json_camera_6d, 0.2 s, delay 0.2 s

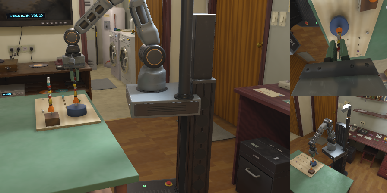R -325 -87 1389, 0 96 30, -94 10 -32, 12. Base. Camera 516, 0 -96 -29
{"arm": {"position": [-0.325, -0.087, 1.389], "rotation": [0.339, 0.279, -0.899, -0.941, 0.100, -0.324], "gripper": 0.012}, "base": [0.000, 0.000, 0.000]}

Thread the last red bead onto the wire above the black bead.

{"arm": {"position": [-0.326, -0.081, 1.391], "rotation": [0.339, 0.279, -0.899, -0.941, 0.099, -0.324], "gripper": 0.027}, "base": [0.000, 0.000, 0.000]}
